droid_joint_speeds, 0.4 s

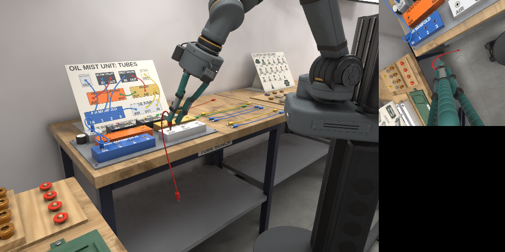R joints -92 62 20 106 -32 38 56, 478 337 980, 44 2 -90, -29 -94 -17, 15. Torso joints 715. Base. Camera 253 963 1184, 26 -91 -33, -96 -28 0

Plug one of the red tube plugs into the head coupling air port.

[0.39, -0.14, 0.16, 0.01, 0.45, -0.33, -0.72, 0.94, 0.000, 0.000, 0.000, 0.000]
